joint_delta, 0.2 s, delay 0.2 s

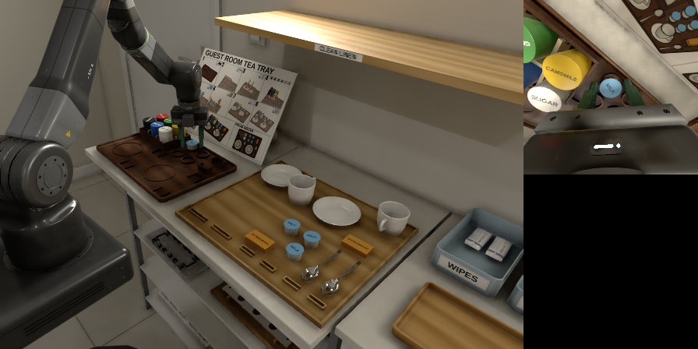R joints -25 53 78 0 49 -14, 591 177 891, 1 0 -100, 64 -77 0, 48. Torso joints 508. Base. Camera -119 -700 1459, 66 54 -52, 65 -76 4

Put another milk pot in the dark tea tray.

R502486502500512498501 B500500500
